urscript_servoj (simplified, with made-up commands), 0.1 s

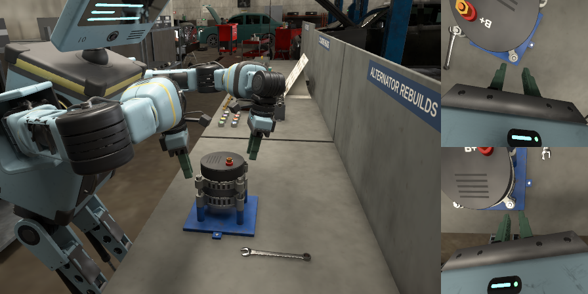R joints 126 41 -93 134 88 -85 83, 380 -134 1012, 21 4 -98, 18 -98 0, 18. L joints 117 2 -86 57 101 -100 -112, 546 -7 1017, -20 -3 -98, -19 98 0, 34. Torso joints 435. Base. Camera 569 -885 1397, -12 92 -38, 99 12 -2
right: servoj([2.2005, 0.7218, -1.6306, 2.3404, 1.5381, -1.4906, 1.4420])
right: rq_move(213)
left: servoj([2.0383, 0.0383, -1.4965, 1.0015, 1.7645, -1.7492, -1.9592])
left: rq_move(177)
set_torso([0.435])
set_base([0.000, 0.000, 0.0000])

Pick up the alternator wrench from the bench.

right: servoj([2.1968, 0.8401, -1.6434, 2.3593, 1.5641, -1.4954, 1.3771])
right: rq_move(143)
left: servoj([2.0696, 0.2133, -1.5016, 1.2664, 1.8059, -1.7018, -1.6573])
left: rq_move(162)
set_torso([0.436])
set_base([0.000, 0.000, 0.0001])
